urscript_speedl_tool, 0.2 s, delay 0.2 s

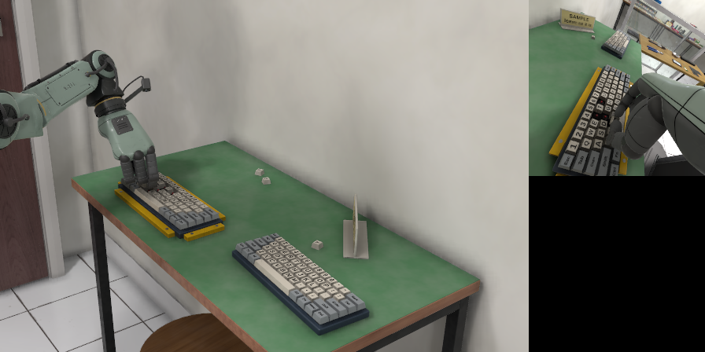R -241 613 1329, 15 99 8, 47 1 -88, 2, tips 23 40 129, 24 68 131, 8 53 79, -13 51 70. Base. Camera 650, 0 41 91, 100 -1 0

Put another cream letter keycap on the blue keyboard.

speedl(in_tool([-0.002, -0.002, 0.023, 0.00, 0.00, 0.00]), a=5)
rq_move(255)
set_thumb([0.000, 0.000, 0.000])
set_index([0.000, 0.000, 0.000])
set_middle([0.000, 0.005, -0.005])
set_ring([0.000, 0.000, 0.000])
set_base([0.000, 0.000, 0.00])
